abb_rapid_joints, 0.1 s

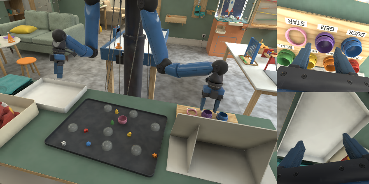R joints -10 5 125 0 -112 35, 478 -145 134, 31 5 -95, 39 90 18, 94. L joints 81 21 93 9 -109 -58, 191 692 78, 16 6 -98, -34 94 0, 57. Torso joints 665. Base. Camera 994 745 625, -71 -44 -55, -55 84 4
T_ROB_R: MoveAbsJ [-10.0,4.9,125.1,0.0,-111.8,35.1], vmax, fine, tool0;
T_ROB_R: g_MoveTo 94.0;
T_ROB_L: MoveAbsJ [80.8,20.6,93.4,9.1,-108.7,-57.7], vmax, fine, tool0;
T_ROB_L: g_MoveTo 56.7;
Set_torso [665.2];
Set_base [0.0,0.0,0.0];

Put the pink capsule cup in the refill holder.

T_ROB_R: MoveAbsJ [-10.0,4.9,125.1,0.0,-111.8,35.0], vmax, fine, tool0;
T_ROB_L: MoveAbsJ [77.6,17.3,101.1,9.3,-111.4,-54.7], vmax, fine, tool0;
T_ROB_L: g_MoveTo 59.7;
Set_base [0.1,0.0,0.0];
